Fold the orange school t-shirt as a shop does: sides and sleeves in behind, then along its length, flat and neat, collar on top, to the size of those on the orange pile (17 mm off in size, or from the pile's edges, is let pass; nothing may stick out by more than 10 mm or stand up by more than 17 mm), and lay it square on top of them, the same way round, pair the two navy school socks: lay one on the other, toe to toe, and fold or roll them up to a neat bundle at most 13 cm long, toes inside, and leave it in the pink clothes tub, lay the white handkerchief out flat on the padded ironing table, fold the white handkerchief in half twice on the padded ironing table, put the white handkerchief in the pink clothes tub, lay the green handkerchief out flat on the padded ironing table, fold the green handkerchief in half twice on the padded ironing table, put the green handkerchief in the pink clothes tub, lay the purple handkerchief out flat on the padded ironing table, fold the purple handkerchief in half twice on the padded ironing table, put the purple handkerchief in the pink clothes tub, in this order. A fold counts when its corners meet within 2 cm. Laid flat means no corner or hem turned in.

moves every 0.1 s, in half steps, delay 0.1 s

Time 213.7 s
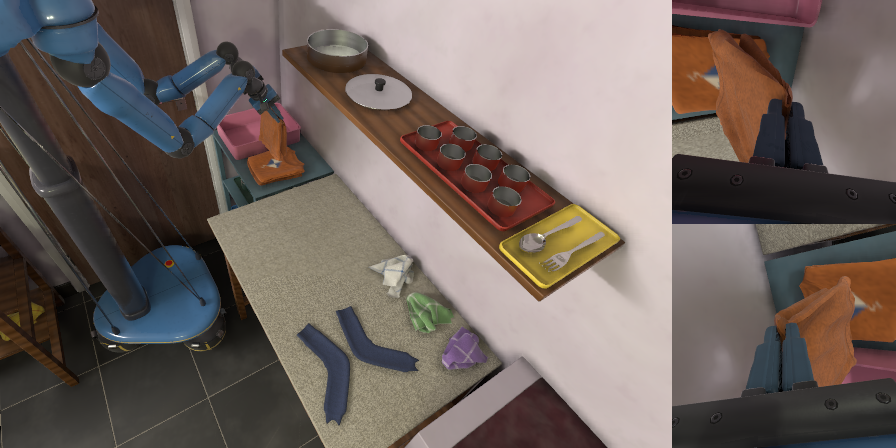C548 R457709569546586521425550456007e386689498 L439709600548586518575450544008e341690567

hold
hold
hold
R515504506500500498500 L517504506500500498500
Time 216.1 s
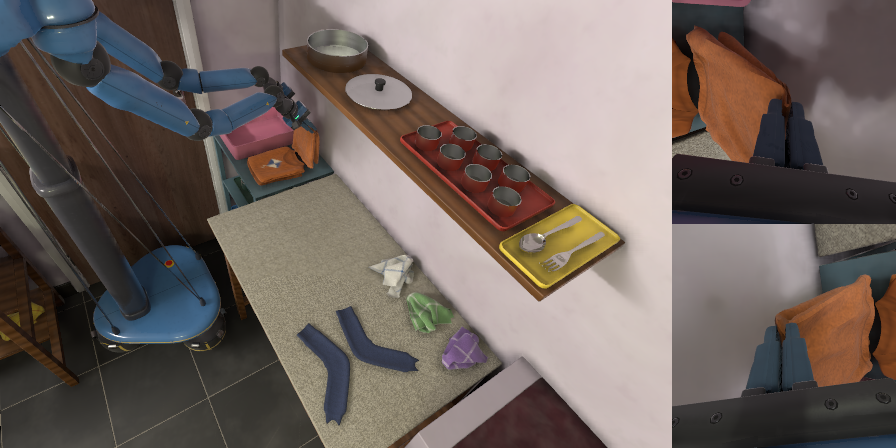C548 R489728582561574527434567465007e400678507 L473728613563574523566433535008e360675574

hold
hold
hold
hold
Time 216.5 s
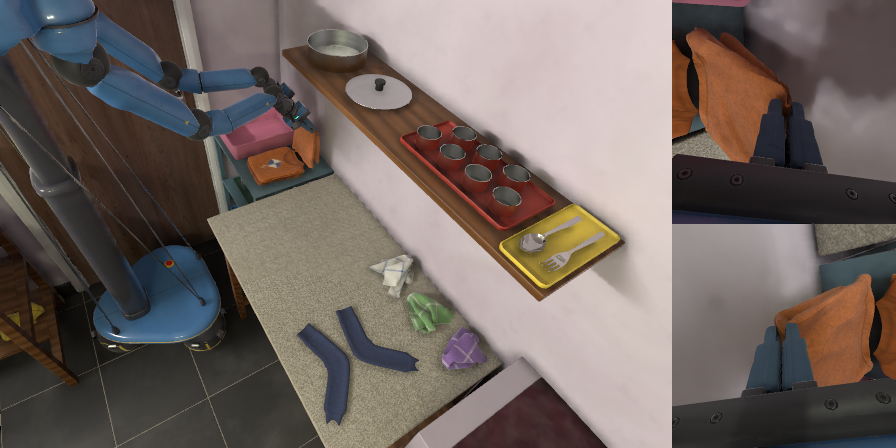C548 R489728582561574527434567465007e400678507 L473728613563574523566433535008e360675574

hold
hold
hold
hold
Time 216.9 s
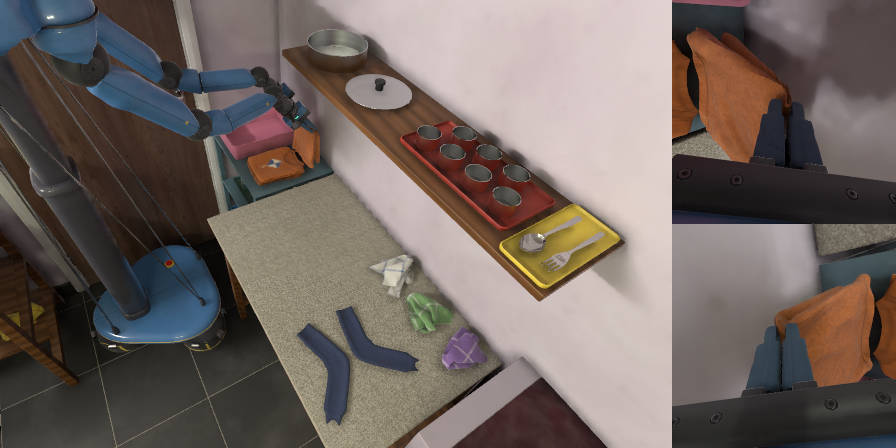C548 R489728582561574527434567465007e400678507 L473728613563574523566433535008e360675574

hold
hold
hold
hold
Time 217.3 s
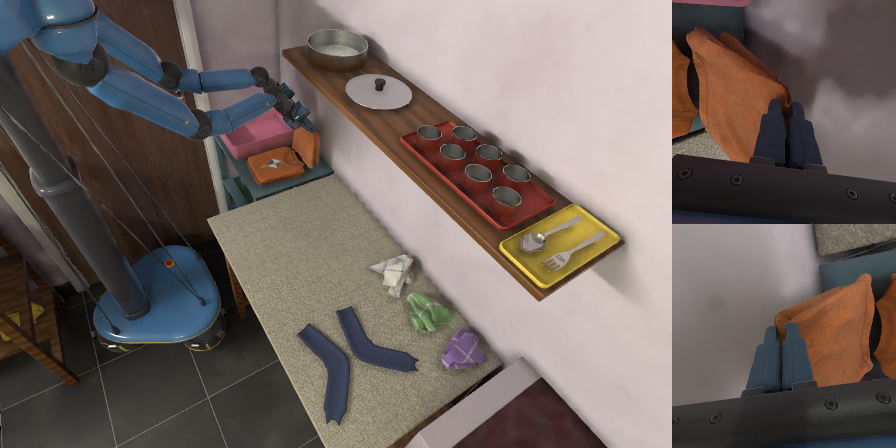C548 R489728582561574527434567465007e400678507 L473728613563574523566433535008e360675574

hold
R491500494 L491500494500500498500
R481502487500500498500 L483502487
R475504483 L477504484
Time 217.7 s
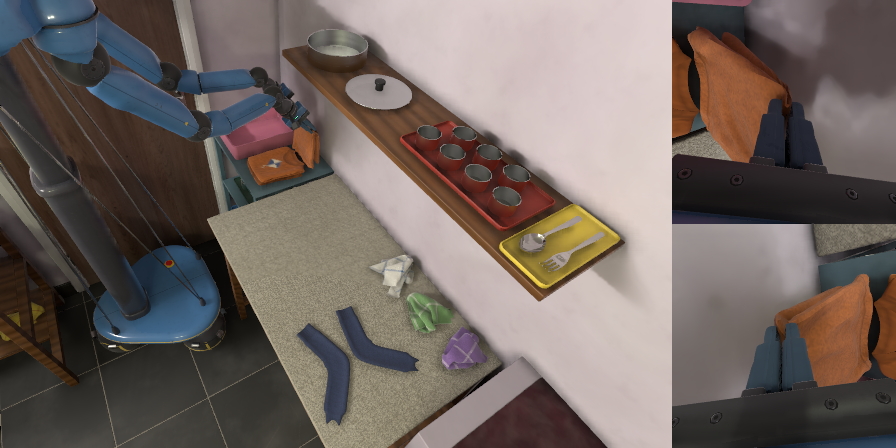C548 R488728581561574527434567465007e399679506 L471728612563574523565433535007e359676574

R477502484502500499500 L477502484502500499500
R479502484 L475502483
R479504486500500498500 L477502486500500498500
R478504488 L480504489
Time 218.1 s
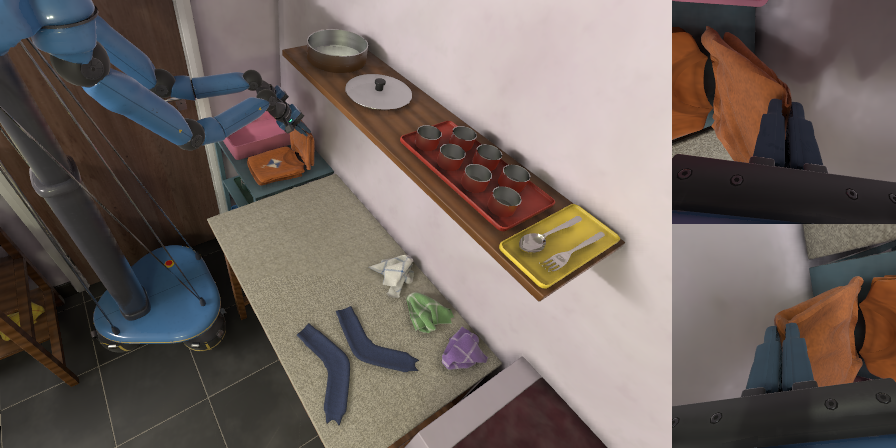C548 R483729577562573528435568466007e394684502 L466728609564573524565432534007e354681571

R480504489500500498500 L480506489500500498500
R480504489 L480504489
R480504489 L480504489
R481504487500502498500 L480504489500500498500
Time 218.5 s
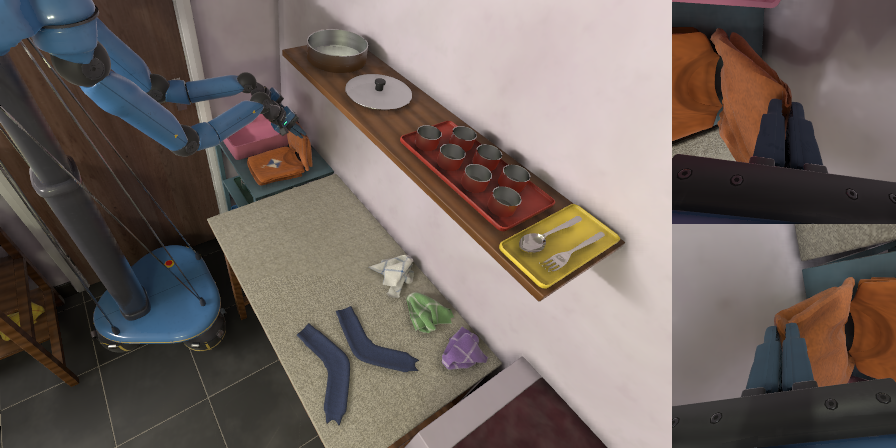C548 R479730575563573528436569466007e390687498 L462730606565572524564431534007e348685569

R481504487 L480506489
R480508489500500498500 L480508489502500499500
R482514489 L482512489
R480516489502500499500 L482514489500500498500
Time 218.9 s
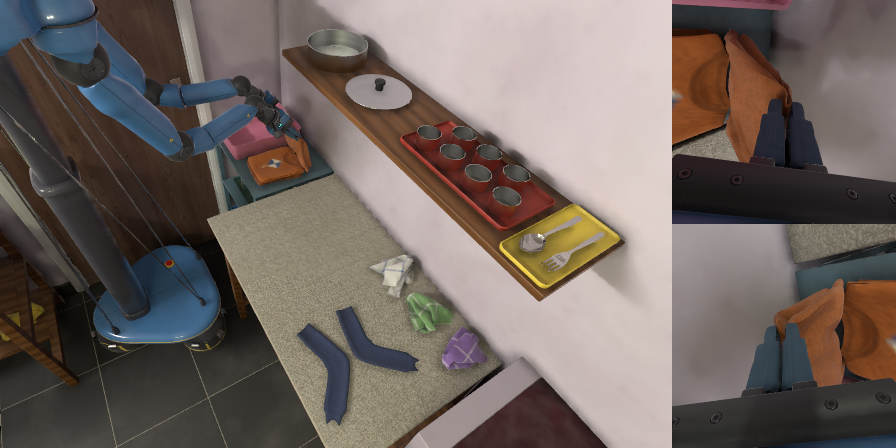C548 R474732572564572528437570466007e386690495 L457732604565572525563430533007e343689566

R480514491 L480514489
R480514491500500498500 L478514488500500498500
R482512489 L480514491
R487508493 L489508495
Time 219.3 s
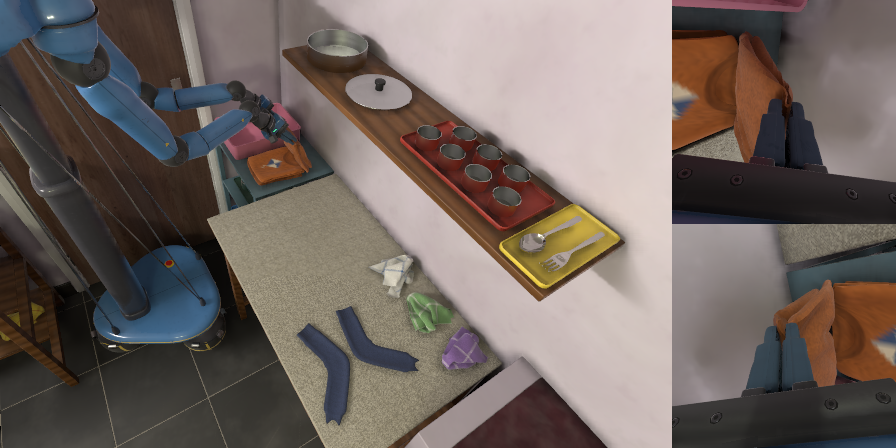C548 R470735570565571528437570467007e382692491 L453735601566571525563430533007e338691565

hold
hold
hold
hold
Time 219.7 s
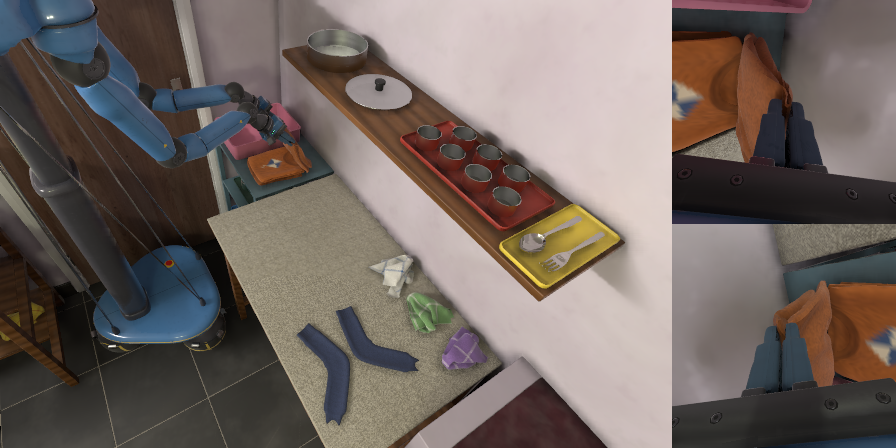C548 R469736569565571528437571467007e381693490 L452736601566571525562429533007e337692564

R500498498
hold
hold
hold
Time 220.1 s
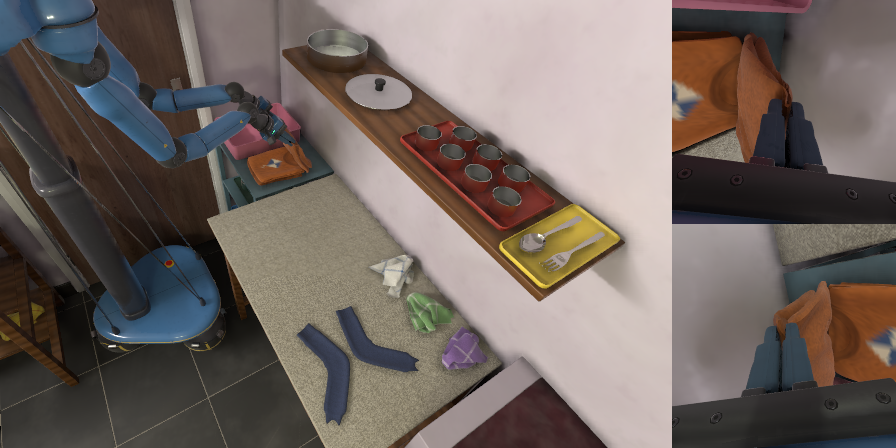C548 R469735569565571528437570467007e381693490 L452736601566571525562429533007e337692564

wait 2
R498500500 L498500500
R487504495500500498500 L487504493
R476508488 L476508488500500498500
R473510485502500499500 L473508485
R473508485 L473510485502500499500
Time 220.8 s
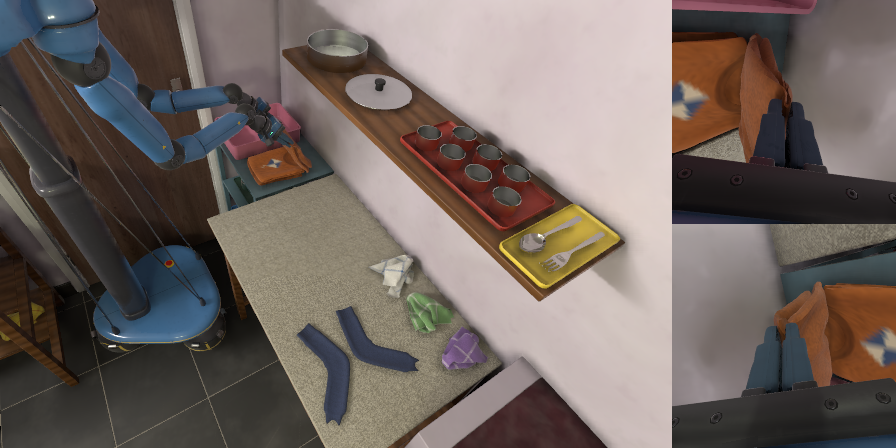C548 R467737568565570528438571467007e379694488 L450737600567570525562429533007e334693563

R472510487500500498500 L473510485
R474512487 L475512485500500498500
R476516488500500498500 L476516488500500498500
R476520488503500497500 L476518490501500496500
